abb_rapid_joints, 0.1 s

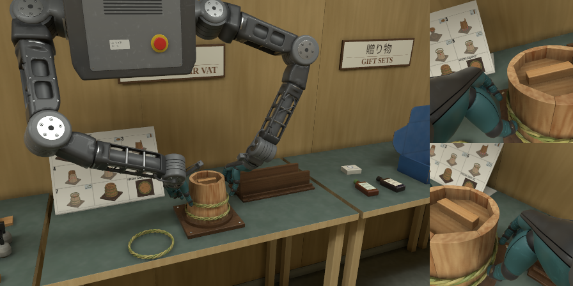R joints -33 73 -68 105 -94 -42 159, 23 -307 97, -4 30 -95, 98 18 1, 29, tips 18 16 125, 17 75 125, 7 44 74, -10 40 66. L joints -36 4 -72 80 99 61 -59, -4 -135 99, 7 -33 -94, -98 -18 -1, 30, tips 22 -16 124, 15 -78 125, 6 -44 74, -10 -40 66. Torso joints 745. Base. Camera -1056 124 692, 89 -31 -33, -34 -94 -1
T_ROB_R: MoveAbsJ [-33.2,73.1,-68.4,105.0,-94.1,-42.0,158.9], vmax, fine, tool0;
T_ROB_R: g_MoveTo 28.7;
T_ROB_R: Set_thumb [18.1,15.9,124.7];
T_ROB_R: Set_index [16.6,75.4,125.2];
T_ROB_R: Set_middle [6.6,43.8,74.3];
T_ROB_R: Set_ring [-9.9,40.2,66.3];
T_ROB_L: MoveAbsJ [-35.6,4.1,-72.2,80.4,99.3,60.9,-59.4], vmax, fine, tool0;
T_ROB_L: g_MoveTo 29.6;
T_ROB_L: Set_thumb [22.0,-16.4,124.0];
T_ROB_L: Set_index [15.3,-78.5,124.9];
T_ROB_L: Set_middle [6.1,-43.5,74.1];
T_ROB_L: Set_ring [-10.0,-40.0,65.7];
Set_torso [745.4];
Set_base [0.0,0.0,0.0];

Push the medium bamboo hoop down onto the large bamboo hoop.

T_ROB_R: MoveAbsJ [-33.3,75.2,-68.5,105.4,-95.2,-42.4,161.1], vmax, fine, tool0;
T_ROB_R: g_MoveTo 28.8;
T_ROB_R: Set_thumb [17.0,14.9,124.7];
T_ROB_R: Set_index [16.6,75.4,126.2];
T_ROB_R: Set_middle [6.7,43.8,74.4];
T_ROB_R: Set_ring [-9.9,39.9,66.4];
T_ROB_L: MoveAbsJ [-36.8,6.5,-72.0,83.6,99.2,61.1,-59.8], vmax, fine, tool0;
T_ROB_L: g_MoveTo 28.9;
T_ROB_L: Set_thumb [23.0,-17.4,125.0];
T_ROB_L: Set_index [15.1,-79.4,125.0];
T_ROB_L: Set_middle [6.1,-43.7,73.9];
Set_base [0.0,0.1,0.0];
